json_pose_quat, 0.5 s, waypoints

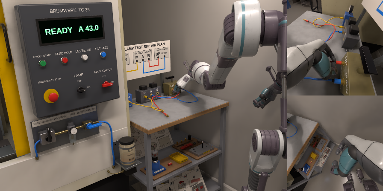R 349 65 90, -16 74 -65, 78 -31 -54, 15, tips 24 33 133, 26 83 135, 8 55 93. L 799 567 41, 42 47 -78, 89 -36 26, 0, tips 21 -47 132, 27 -69 135, 9 -55 82. Base. Camera -1240 341 645, 93 22 -29, 21 -98 -5
{"right": {"position": [0.349, 0.065, 0.090], "rotation": [0.399, -0.802, -0.429, -0.117], "gripper": 0.015, "thumb": [0.024, 0.033, 0.133], "index": [0.026, 0.083, 0.135], "middle": [0.008, 0.055, 0.093]}, "left": {"position": [0.799, 0.567, 0.041], "rotation": [0.069, -0.759, -0.560, -0.326], "gripper": 0.000, "thumb": [0.021, -0.047, 0.132], "index": [0.027, -0.069, 0.135], "middle": [0.009, -0.055, 0.082]}, "base": [0.000, 0.000, 0.000]}

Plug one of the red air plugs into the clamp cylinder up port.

{"right": {"position": [0.351, 0.067, 0.089], "rotation": [0.399, -0.802, -0.429, -0.115], "gripper": 0.016, "index": [0.026, 0.083, 0.136]}, "left": {"position": [0.795, 0.564, 0.040], "rotation": [0.069, -0.760, -0.559, -0.324], "thumb": [0.027, -0.065, 0.122], "index": [0.032, -0.049, 0.123], "middle": [0.009, -0.056, 0.079]}, "base": [0.000, 0.000, 0.001]}
